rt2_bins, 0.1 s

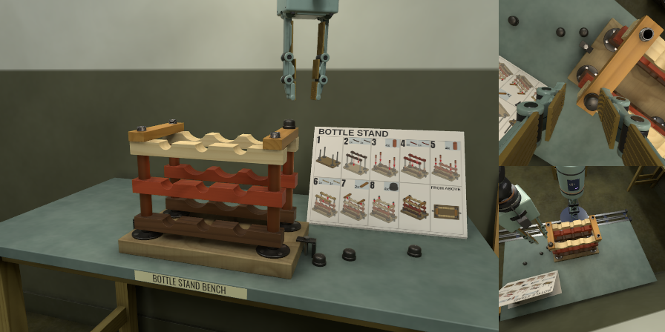R 812 -304 387, 0 0 -100, -49 87 0, 47. Base. Camera -90 -447 412, 93 28 -23, 29 -96 0

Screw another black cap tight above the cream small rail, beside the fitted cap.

0 127 125 124 129 128 143 187 128 128 128
